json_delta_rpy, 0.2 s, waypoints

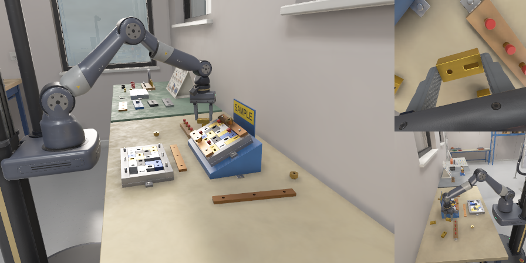R 637 116 83, 1 1 -100, -89 45 -1, 55. Base. Camera 296 -1137 457, 23 92 -32, 97 -25 -3

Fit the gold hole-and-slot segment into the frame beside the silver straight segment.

{"arm": {"position": {"x": -113.8, "y": -52.6, "z": 11.1}, "rotation": {"roll": -0.2, "pitch": 0.3, "yaw": 26.9}, "grip": 0.41}, "base": {"forward": -0.1, "left": 0.3, "turn_left": 0.0}}
